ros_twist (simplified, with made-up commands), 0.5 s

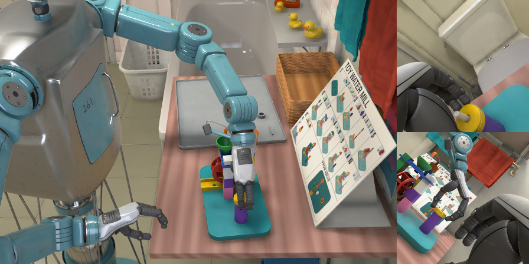R 310 -205 98, 60 30 -74, 66 34 67, 36, tips 15 21 125, 21 72 125, 5 73 126. L 505 -73 101, 0 1 -100, -29 96 1, 44, tips 16 -17 125, 22 -76 125, 4 -77 126. Base. Camera 578 -925 930, -16 79 -59, 98 18 -4

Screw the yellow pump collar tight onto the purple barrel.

right_twist: {linear: {x: 0.000, y: 0.000, z: 0.000}, angular: {x: 0.00, y: 0.00, z: 0.00}}
right_gripper: {position: 0.036}
right_thumb: {thumb_x: 0.000, thumb_y: 0.000, thumb_z: 0.000}
right_index: {index_x: 0.000, index_y: 0.000, index_z: 0.000}
right_middle: {middle_x: 0.000, middle_y: 0.000, middle_z: 0.000}
left_twist: {linear: {x: 0.003, y: -0.002, z: -0.001}, angular: {x: 0.01, y: 0.00, z: 1.67}}
left_gripper: {position: 0.045}
left_thumb: {thumb_x: 0.000, thumb_y: 0.000, thumb_z: 0.000}
left_index: {index_x: -0.002, index_y: 0.000, index_z: 0.000}
left_middle: {middle_x: 0.000, middle_y: 0.000, middle_z: 0.000}
cmd_vel: {linear: {x: 0.000, y: 0.000}, angular: {z: 0.000}}
